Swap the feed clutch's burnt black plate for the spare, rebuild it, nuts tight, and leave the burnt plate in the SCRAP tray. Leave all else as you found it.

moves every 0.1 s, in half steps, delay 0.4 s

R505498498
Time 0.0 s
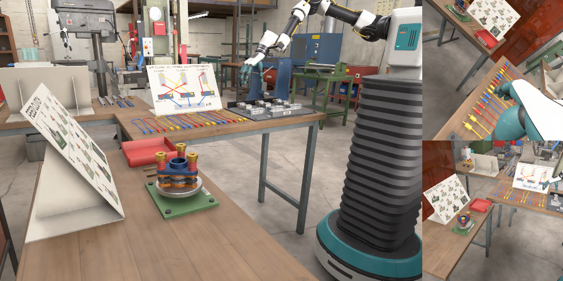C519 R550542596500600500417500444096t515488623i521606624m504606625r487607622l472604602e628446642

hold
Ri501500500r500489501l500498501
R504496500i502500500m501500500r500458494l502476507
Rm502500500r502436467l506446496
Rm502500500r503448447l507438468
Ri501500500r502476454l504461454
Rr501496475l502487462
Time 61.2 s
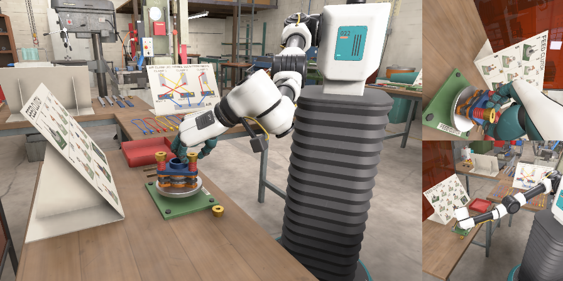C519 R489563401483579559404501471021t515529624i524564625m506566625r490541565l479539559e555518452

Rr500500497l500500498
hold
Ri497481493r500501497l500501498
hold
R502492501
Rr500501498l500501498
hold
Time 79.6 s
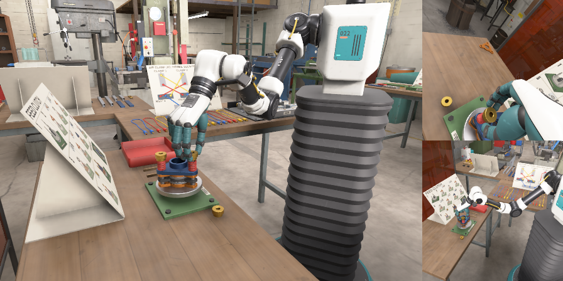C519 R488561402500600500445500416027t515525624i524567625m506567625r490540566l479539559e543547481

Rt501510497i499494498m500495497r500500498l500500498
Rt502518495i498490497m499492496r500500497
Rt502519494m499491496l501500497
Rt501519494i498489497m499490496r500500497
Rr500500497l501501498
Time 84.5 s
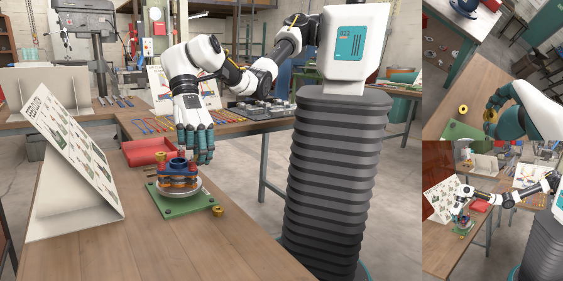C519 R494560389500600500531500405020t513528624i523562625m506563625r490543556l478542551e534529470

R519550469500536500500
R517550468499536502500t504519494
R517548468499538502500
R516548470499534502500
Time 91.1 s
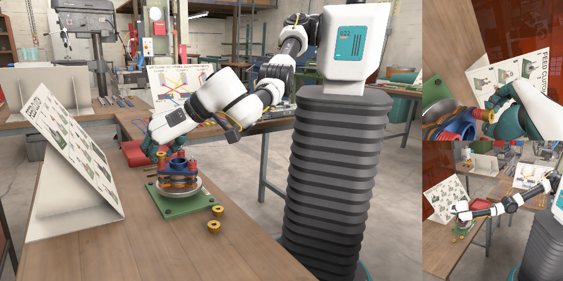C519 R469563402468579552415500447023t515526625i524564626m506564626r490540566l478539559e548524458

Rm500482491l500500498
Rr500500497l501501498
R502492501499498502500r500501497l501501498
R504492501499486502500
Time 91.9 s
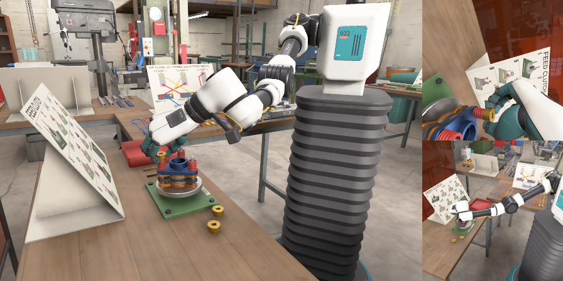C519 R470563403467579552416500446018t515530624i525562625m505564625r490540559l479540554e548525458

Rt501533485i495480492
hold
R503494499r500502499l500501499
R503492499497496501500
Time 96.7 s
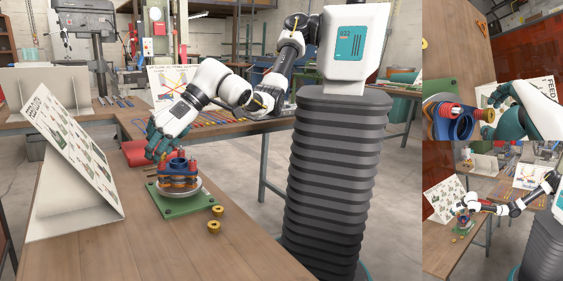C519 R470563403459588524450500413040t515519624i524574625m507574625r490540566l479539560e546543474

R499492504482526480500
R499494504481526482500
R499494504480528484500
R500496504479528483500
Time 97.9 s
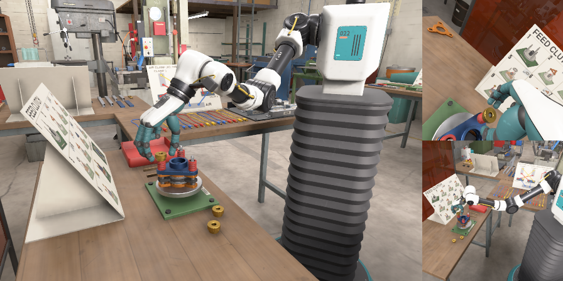C519 R469562403500600500415500447040t515519624i524574625m507574625r490540566l479539560e538539475

R494496459
R483496500
R471496542
R466496560
R482496568t491502500
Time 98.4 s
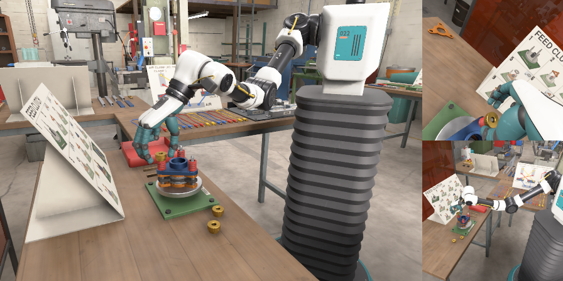C519 R469562399500600500415500447040t515519624i524574625m507574625r490540566l479539560e539536472

R518496571t490509500
R552498537t497504500
R560496484t500501500
R556494442
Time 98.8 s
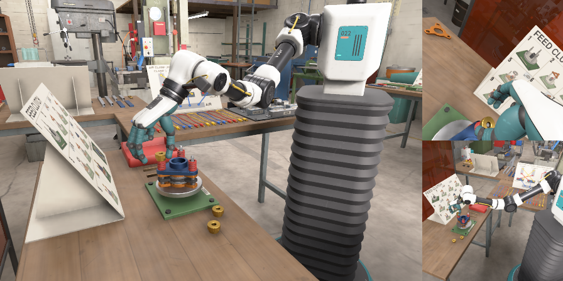C519 R465562402500600500415500447047t524512625i524574625m507574625r490540566l479539560e536536474

R553496424
R529498430i501490499
R480498447m500492499
R441492486i500499500m500497500
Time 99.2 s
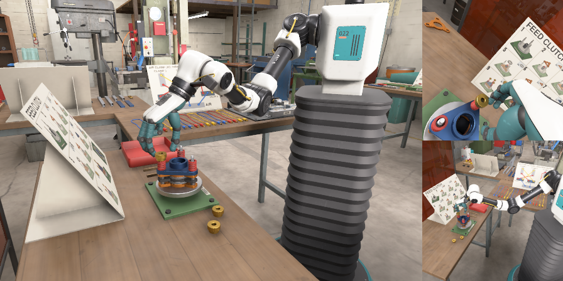C519 R470562410499600500415499448040t514520625i523575625m507574625r490540566l479539560e538544481

R441494525
R457498550
R467496558t499500500
R486496565t491503499
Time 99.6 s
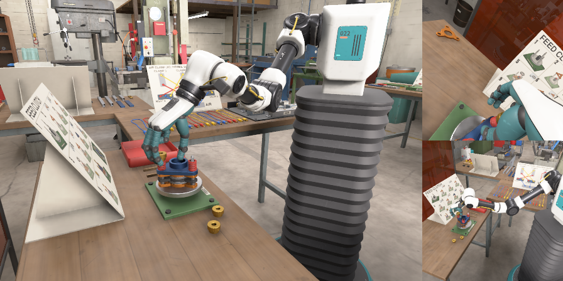C519 R474562396500600500415500447039t514520624i524573625m507575625r490540566l479539560e542537470

R518496569t490509499
R552498537t497504499
R560496484t500501500
R555494442
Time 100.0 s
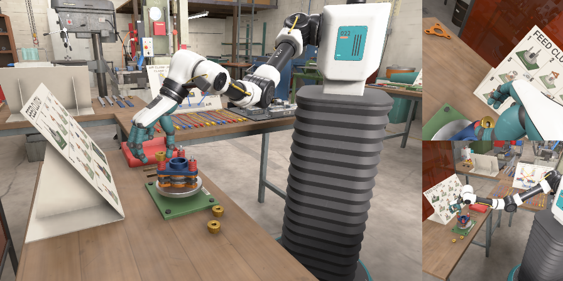C519 R465562402500600500415500447046t523512625i524573625m507573625r490540566l479539560e536536474

R554496422i501499500
R529498430t501499500i501491499
R480498447
R440492483i500499500
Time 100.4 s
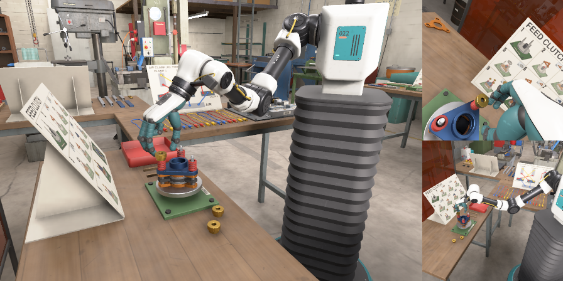C519 R470562411499600500415499448038t514521624i523575625m507573625r490540566l479539560e538544481

R444496523
R457498550i500501500
R467496558
R486496565t491503500
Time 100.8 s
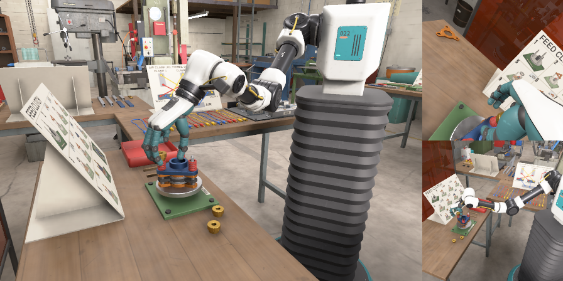C519 R474562396500600500415500447039t515520624i523573625m507574626r490540566l479539560e542537470

R521498568t490509500
R552498537
R558496484t500501500
R555494442
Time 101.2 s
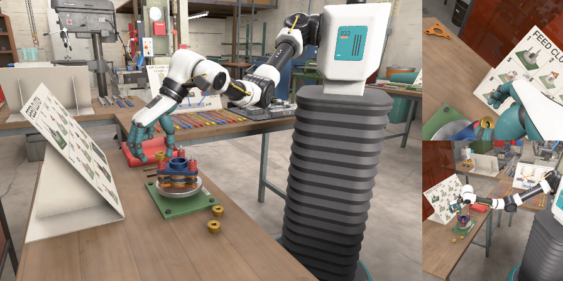C519 R465562402500600500415500447047t524512625i523574625m507574626r490540566l479539560e536536474

R553496424
R529498430i501491500
R480498447i501495500
R440492483i501499500
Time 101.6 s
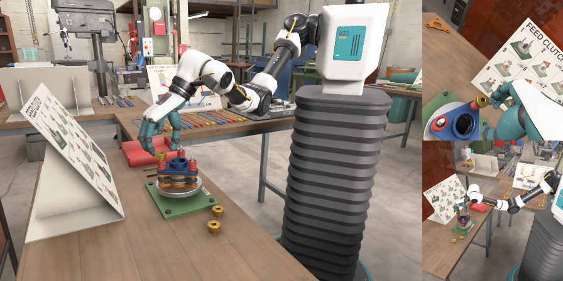C519 R470562410499600500415499448039t514520625i522575625m507574626r490540566l479539560e538544481

R443494525
R457498550i500501500
R467496558
R486496565t491503500
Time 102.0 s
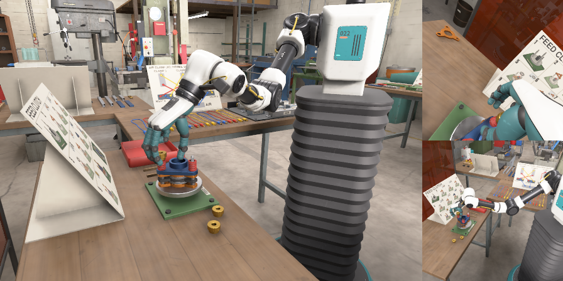C519 R474562396500600500415500447039t515520624i523573625m507574626r490540566l479539560e542536470

R520498570t489509499
R552498537t497504499
R558496484t500501500
R536494450
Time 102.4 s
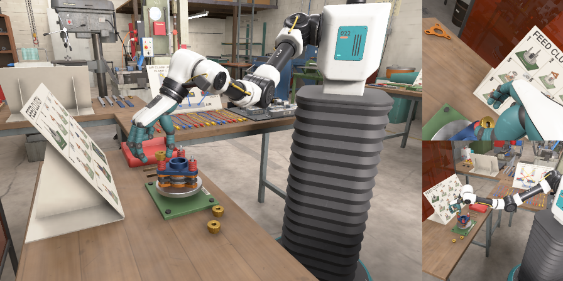C519 R465562402500600500415500447047t524512625i524574625m507574626r490540566l479539560e536536474

R504496450
R490498470i501493500
R488496491
R497496503i500499500
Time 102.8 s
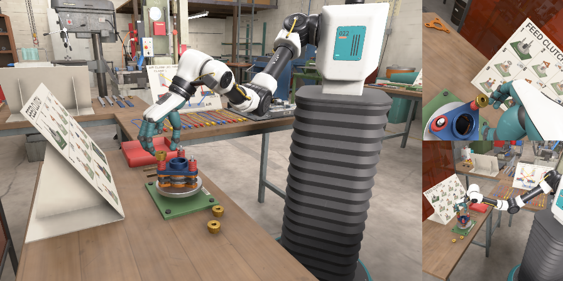C519 R470562410499600500415499448039t514520624i523575625m507574626r490540566l479539560e538544481

hold
hold
hold
hold
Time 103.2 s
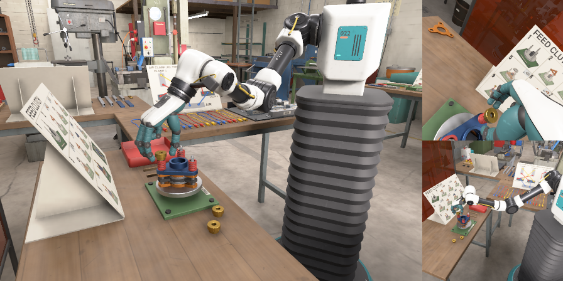C519 R470562403500600500415500447039t514520625i524574626m507574626r490540566l479539560e538539475

R503496497
hold
R502496501
hold
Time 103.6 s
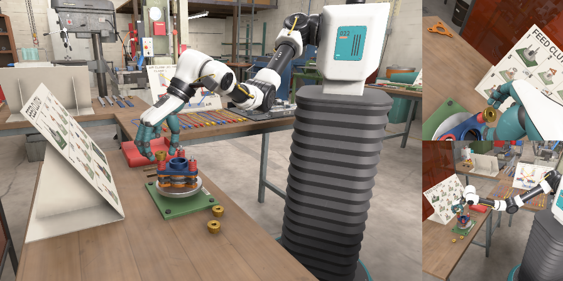C519 R469562403500600500415500447039t514520625i524573625m507574626r490540566l479539560e538539475

hold
R501494470
R497494447
R489492472
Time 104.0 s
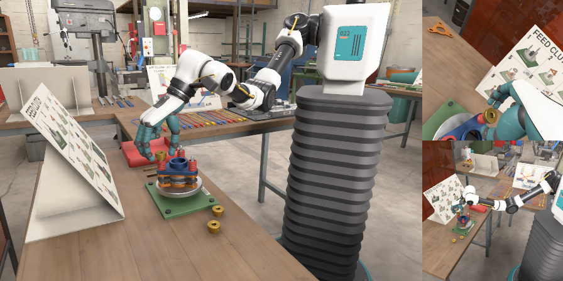C519 R469562403500600500415500447039t514520625i524573625m507574626r490540566l479539560e538539475

R476496523
R468496554
R471496564
R499496570t490505499
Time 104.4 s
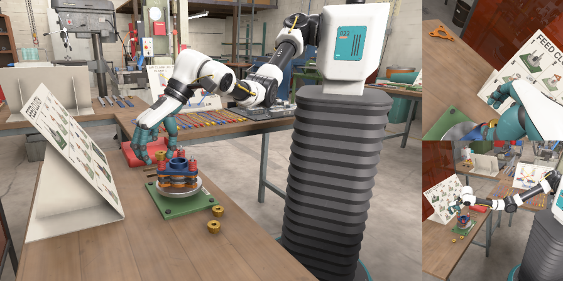C519 R468562396500600500415500447039t514520625i524573625m507574626r490540566l479539560e539534470

R536498561t491509499
R560498512t498502500
R558496460t501500500
R553494428
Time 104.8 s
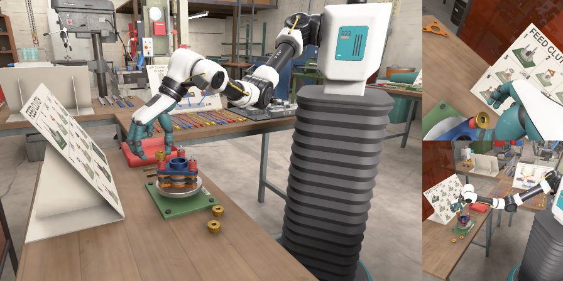C519 R464561406500600500415500448042t517516625i524573625m507574626r490540566l479539560e535536475

R550496421
R507498438i500493499
R453496465i500499500
R436494505
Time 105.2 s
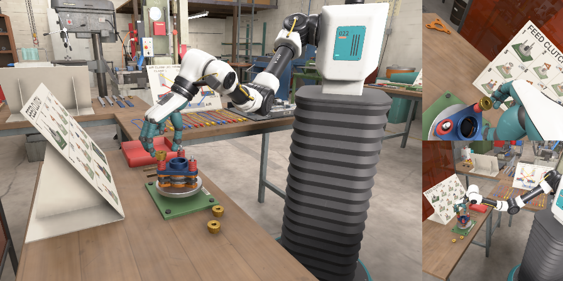C519 R472562407499600500414499448042t514520624i523581626m507574626r490540566l479539560e539543479

R449496538
R463496557
R472496562t495501500
R501496569t490505500
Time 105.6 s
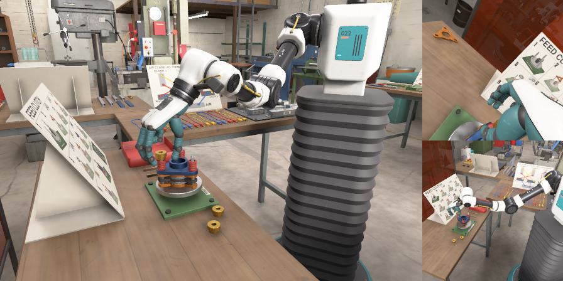C519 R470562395500600500415500447039t515520624i524573625m507574626r490540566l479539560e541535469

R537496559t491509499
R558498511t498502500
R556496461
R553494428t502499500
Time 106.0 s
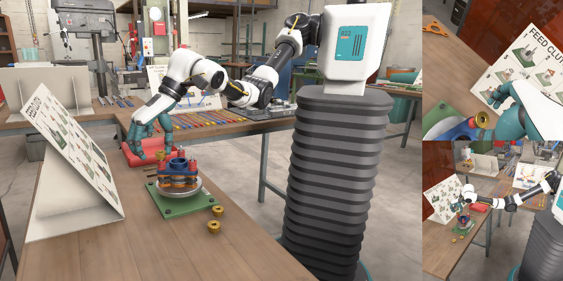C519 R464561406500600500415500448043t518516625i524574626m507574626r490540566l479539560e535536475

R550496421
R507498436i500492499
R454496463i500498500m500495499
R436494505m500499500
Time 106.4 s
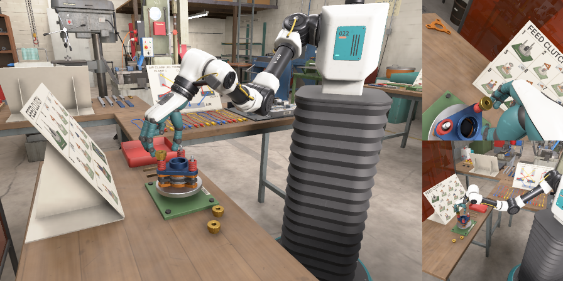C519 R472561407499600500415499448043t514520625i523582626m507574626r490540566l479539560e539543479

R448496540i500501500
R463496557
R473494560t495501500
R502496567t490506500
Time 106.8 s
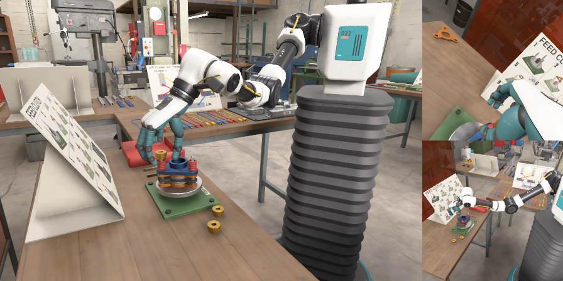C519 R470561395500600500415500447038t515520624i524573625m506573625r490540566l479539560e541535469

R537498559t491509499
R557498513t498503500
R556494461t500500499
R553494428t502499500
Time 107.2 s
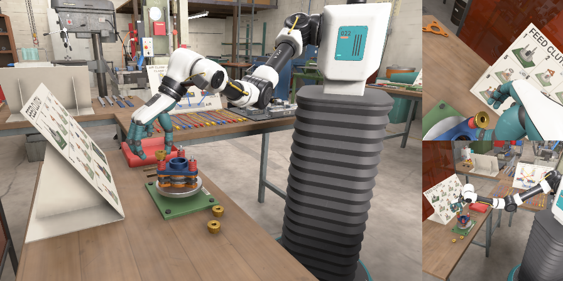C519 R464561406500600500415500448043t518516625i524574625m507573626r490540566l479539560e535536475

R550496421
R507498436i501492499
R454496463i500498500m500495499
R436494505m500499499
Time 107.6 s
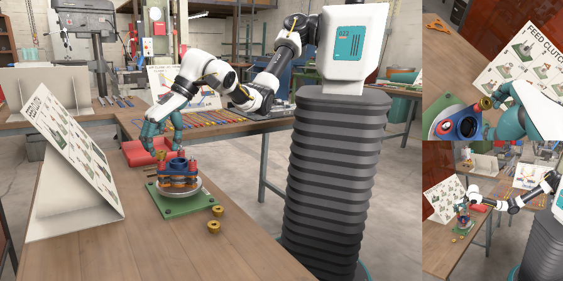C519 R472561407499600500415499448042t514521624i522582626m506574626r490540566l479539560e539543479

R448496540i500501500
R461496556m500501500
R473494554
R505496526t492509499
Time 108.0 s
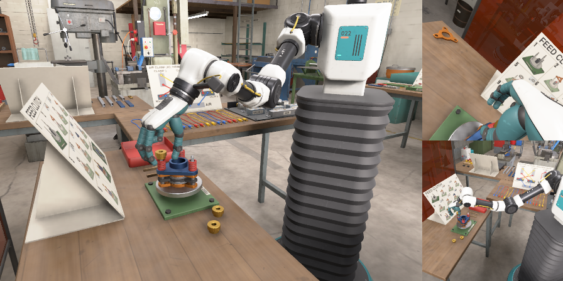C519 R470561395500600500415500447038t515520624i524573625m507573626r490540566l479539560e541535469

R541498492t497507499
R545498483t499502500
R524496492t501500500
hold
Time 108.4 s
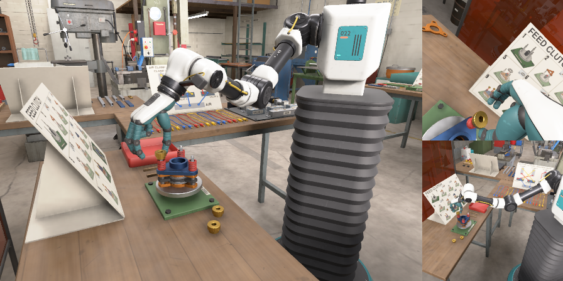C519 R463561405500600500415500447042t516517625i524574625m507574625r490540566l479539560e535536475

Rt501499500
hold
hold
hold
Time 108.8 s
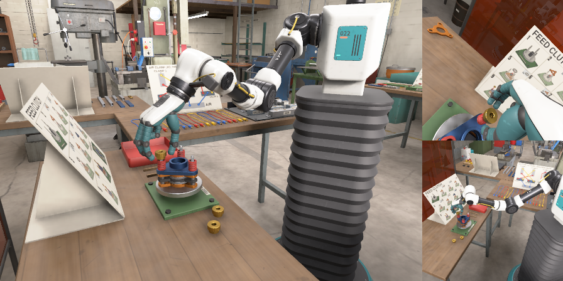C519 R469562403500600500415500447038t514521624i524574625m507574625r490540566l479539560e538539475

R504494501
hold
hold
hold
Rt500504500i500496500m500495500
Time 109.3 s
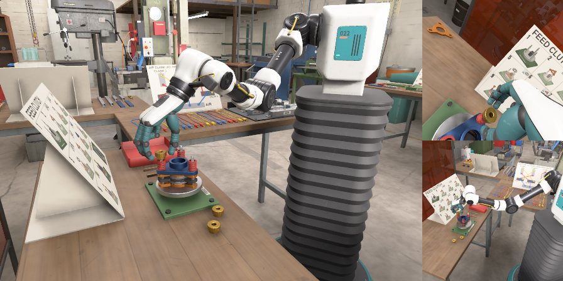C519 R469562403500600500415500447039t515520624i524574625m507574625r490540566l479539560e538539475

hold
Rt500504500i500496500m500495500
Rt500504500i500496500m500495500
Ri500496500m500495500
Rt500503500i500496500m500495500
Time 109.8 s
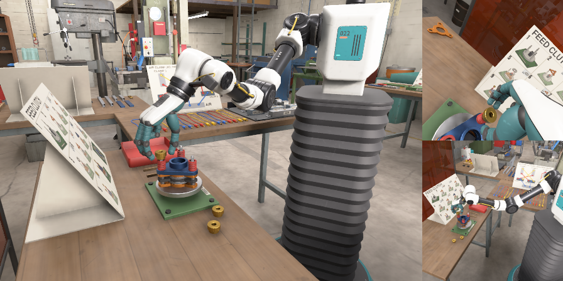C519 R469561403500600500415500447035t515521624i524572625m507572625r490540566l479539560e538539475

Rt500504500i500496500m500495500
Ri500496500m500499500
Rt500499500i500496500
Rt500501500i499500500m500498499
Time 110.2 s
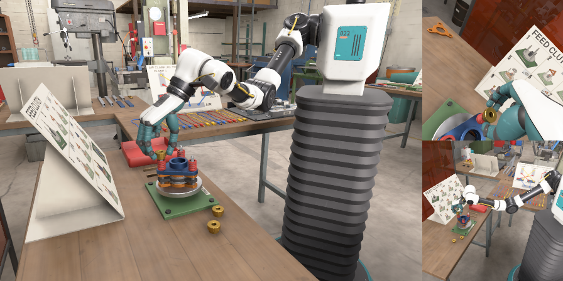C519 R469561403500600500415500447026t515526624i524567625m506566625r490540566l479539560e538539475

Rt500509498i499497499m500494498r500500499l500501499
Rt501517496i499494498m499491497r500500497l500500497
Rt501515496l501500497
Rt501515496r500500497l501500497
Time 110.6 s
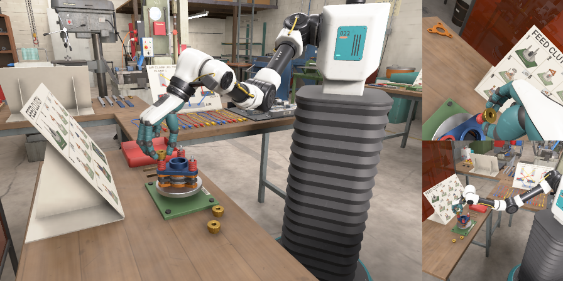C519 R469561403500600500415500447023t515526625i524564626m507565626r490540566l479539560e538539475

Rt501515496i499493498m500491497r500500497l501501497
hold
Rr500500497l500500498
Rt501516495r500500497l500500498
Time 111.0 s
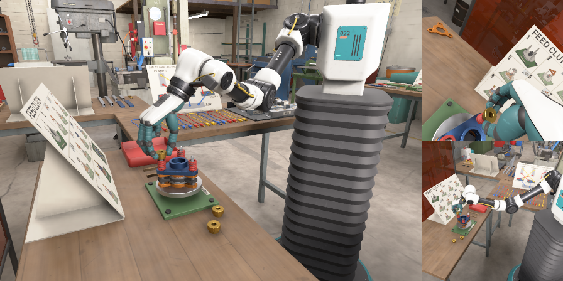C519 R469561403500600500415500447020t515528624i524564625m506563626r490540563l479539557e538539475

Rl500500498
Rt501517495i499493498r500501498l500501498
R502494501i499492498m500490496r500501498
R502494501500480500500t501517495l500501499
R502494501500446500500t501518495r499501499l500501499
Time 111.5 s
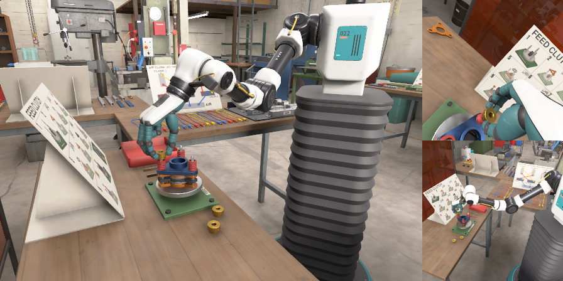C519 R469561403500600500415500447020t515528624i524563625m506563626r490540559l479540554e538539475

R504494501500420500500
R504494501500410500500t501520494i498491497m499489495r499501499l500501499
R504494501498408499500r500502499
R504494501498406499500
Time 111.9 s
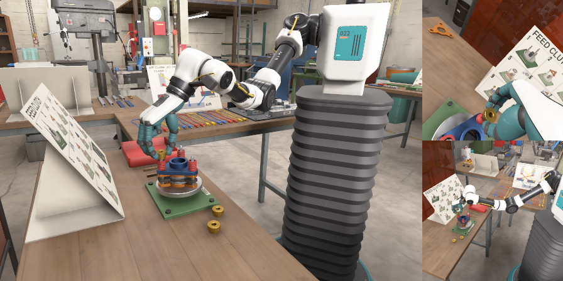C519 R469561403500600500417500444020t515528624i524563625m507563626r490541557l479541552e538539476

R504494501498412499500
R502494501498424499500
R502494501501432498500
R503492503500452500500
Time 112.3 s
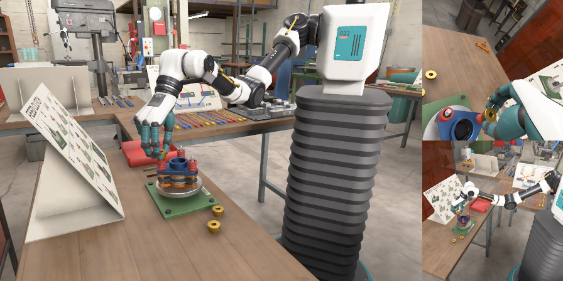C519 R469561403500600501464500407020t515528624i524563625m507563626r490542556l478542551e529536481

hold
R503490503
R504484501500500500500
R504478501
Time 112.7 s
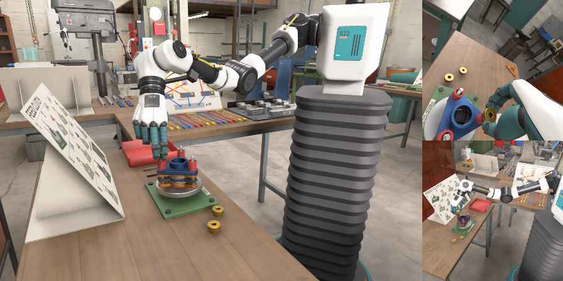C519 R469561403500600500519500402020t515528624i524563625m506563625r490543556l478542551e522522477

R504476501
R505480504
hold
hold
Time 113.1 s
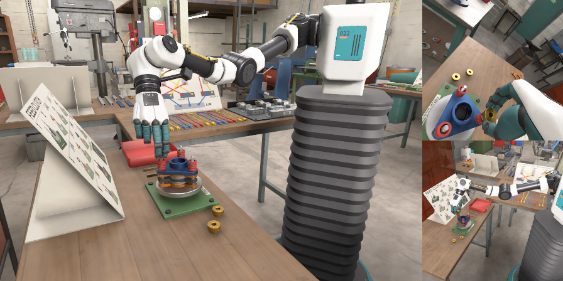C519 R469560403500600500529500404020t515528624i524563625m506563625r490543556l478542551e521518475

R504496501
hold
hold
R518492488500510500500
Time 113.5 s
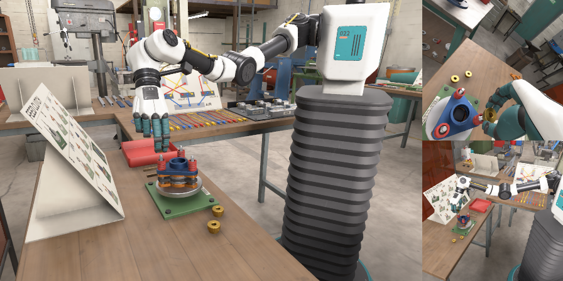C519 R469557403500600500529500404020t515528624i524563625m506563625r490543556l478542551e521517475

R536488467500524500500
R551492451500534500500
R555504446500538500500
R556522444500540500500
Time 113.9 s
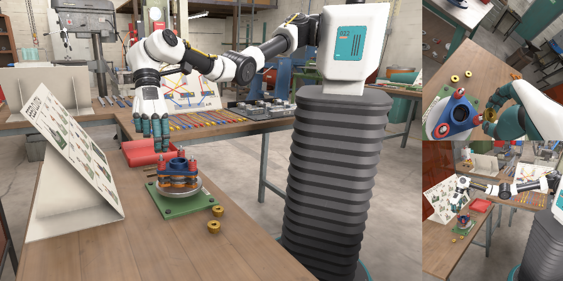C519 R469557403500600500529500404020t515528624i524563625m506563625r490543556l478542551e521517475

R555536446499540502500
R552552449499538502500
R549570450499534502500
R546584453500532500500
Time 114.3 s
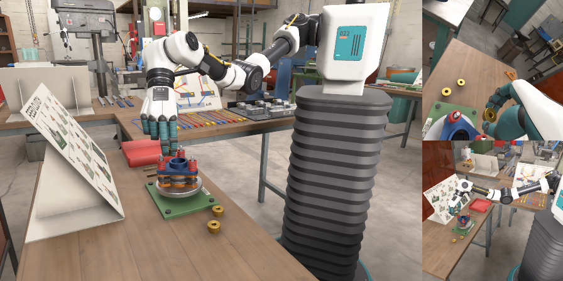C519 R477557394501600500508500400020t515528624i524563625m506563625r490543556l478542551e527525473

R544590459500530500500m499490496
R532582472499522502500
R518570486499512502500
R505550498
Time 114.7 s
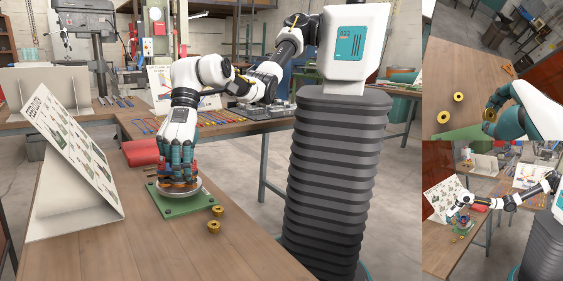C519 R487568383500600500481500402020t515528624i524563625m506563625r490543556l478542551e540532468

R502530501
R502514501
R504504501
hold
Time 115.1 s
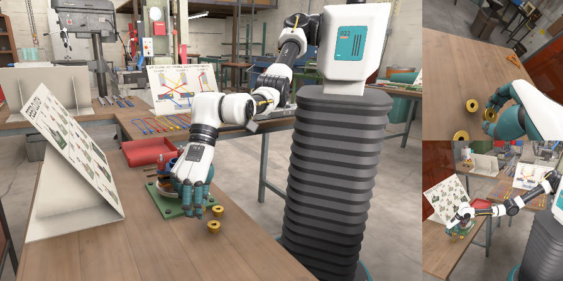C519 R494585377501600500466500406020t515528624i524563625m506563625r490543556l478542551e547533464

hold
hold
hold
Rt500514496i499494498m500493498
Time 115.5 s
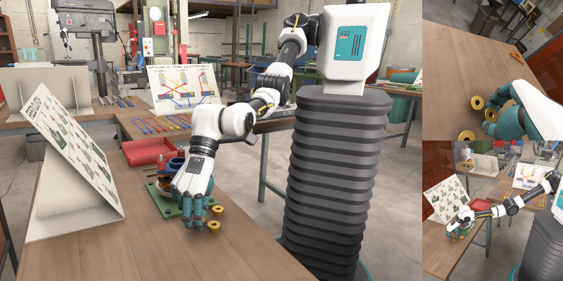C519 R493590376500600500465500406020t515528624i524563625m506563625r490543556l478542551e547532464

Rt500504499i500498499m500498499
Rt500499500i500501500m500501500
Rt500497500i500503500m500503500
Rt500495500i500505500m500506500
Rt500491500i500510500m500511500r500499502l500499501
Rt500494500i500507500m500508499r500498506l501498505
Rt500497500r500498504l500498504
Rt500501500m501500500r500498507l501498506
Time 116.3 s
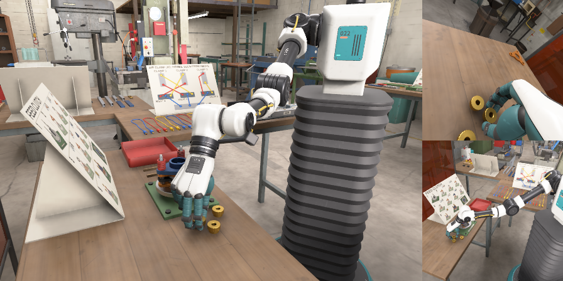C519 R493590376500600500465500406024t515526624i524565625m506565626r490543556l478542551e547532464

Rt500501500
Rr500500505l501500504
Rr500500502l500500502
hold
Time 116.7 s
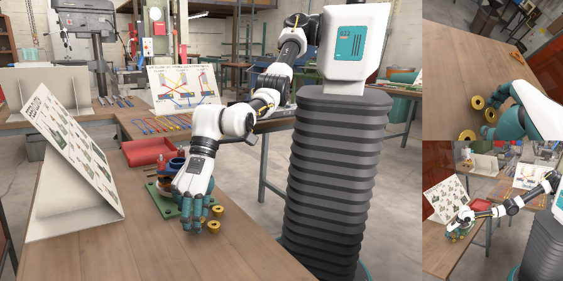C519 R493590376500600500465500406039t515519624i524573625m506574625r490541560l478540554e547532464

hold
R504488501
R504466501
R504448501
R501458503
